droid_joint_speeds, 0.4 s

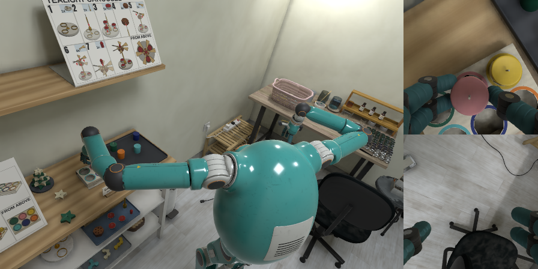R joints 15 93 7 137 91 -95 82, 306 -368 998, 14 -9 -99, 85 -51 16, 84, tips 0 -51 145, 12 50 146, -12 50 146. L joints 25 82 -18 71 -92 65 -106, 467 628 873, 34 -1 -94, -9 -100 -2, 30, tips 0 24 145, 12 -22 146, -12 -23 146. Torso joints 476. Base. Camera -515 613 1807, 70 -38 -60, -35 -92 17

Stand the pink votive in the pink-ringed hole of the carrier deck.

[0.00, 0.00, 0.00, 0.00, 0.00, 0.00, 0.00, 0.34, 0.000, 0.000, 0.000, 0.000, 0.000, 0.000, 0.000, 0.000, 0.000, 0.00, -0.04, -0.02, -0.03, -0.02, -0.04, -0.02, 0.88, 0.000, 0.000, 0.000, 0.000, 0.000, 0.000, 0.000, 0.000, 0.000, 0.000, 0.000, 0.000, 0.000]
